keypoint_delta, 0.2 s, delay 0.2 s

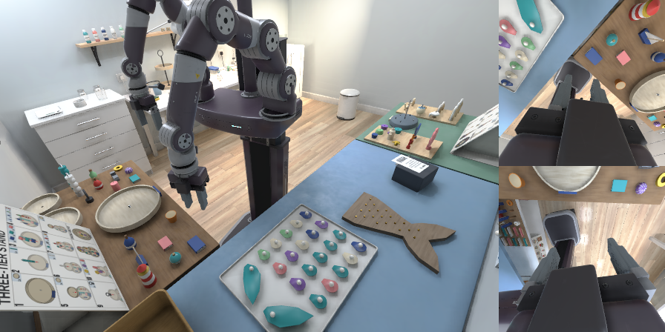R -435 390 884, 0 100 0, -83 0 56, 94. L -194 479 498, 0 100 1, -97 0 23, 38. Base. Camera 1489, -4 58 81, 100 8 0

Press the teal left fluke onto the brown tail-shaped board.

R501500500499500500499500500 L566529426498500482501500513 B500500500
